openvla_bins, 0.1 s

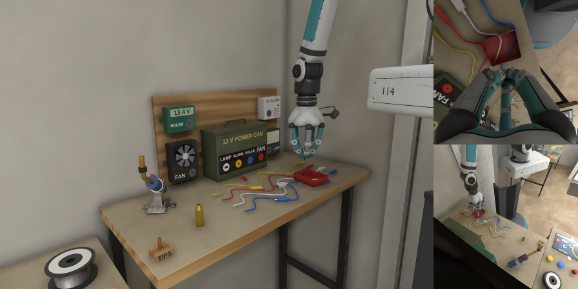R 279 27 843, 4 97 22, -69 19 -70, 2, tips 0 -8 147, 8 -2 148, 5 8 147, -6 8 148, -9 -2 147. Camera 1194, -4 -97 -23

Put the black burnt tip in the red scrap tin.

135 133 133 128 128 128 8 128 128 128 128 128 128 128 128 128 128 128 128 128 128 128
